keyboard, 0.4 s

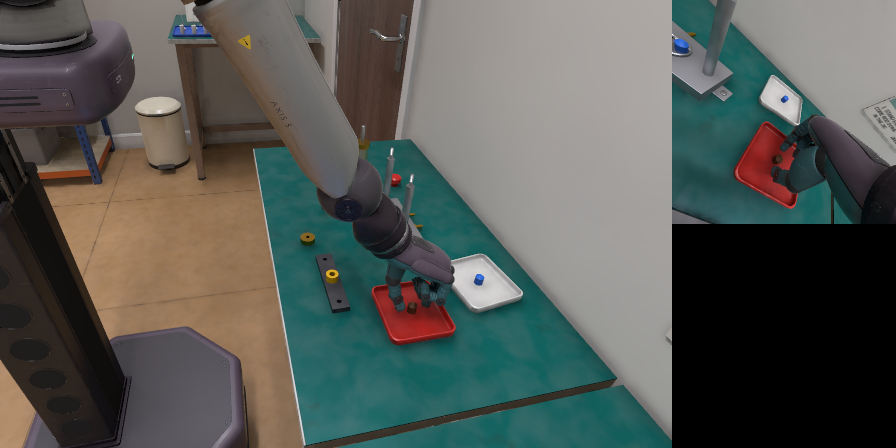R 138 461 438, 2 100 -8, 97 0 23, 15, tips 15 26 124, 15 68 125, 7 44 72, -9 41 63, -21 39 57. Base. Camera 485, 3 59 81, 100 -5 0

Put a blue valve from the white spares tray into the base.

> d22 r42 w13 x2 index 0 -1 0 ring 0 -1 2 little 0 0 1
